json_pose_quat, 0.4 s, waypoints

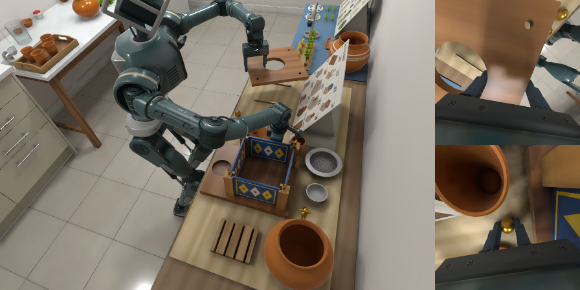R 551 -182 23, 0 0 -100, -24 -97 0, 27. L 447 171 176, 0 -1 -100, -98 -21 0, 74. Base. Camera 468 -919 955, -14 62 -78, 99 11 -9
{"right": {"position": [0.551, -0.182, 0.023], "rotation": [0.001, 0.993, -0.119, 0.001], "gripper": 0.027}, "left": {"position": [0.447, 0.171, 0.176], "rotation": [0.002, 0.778, -0.629, 0.005], "gripper": 0.074}, "base": [0.000, 0.000, 0.000]}

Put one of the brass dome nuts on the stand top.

{"right": {"position": [0.533, -0.159, 0.093], "rotation": [-0.001, 0.993, -0.119, 0.002], "gripper": 0.001}, "left": {"position": [0.444, 0.159, 0.211], "rotation": [-0.006, 0.817, -0.577, 0.008], "gripper": 0.064}}
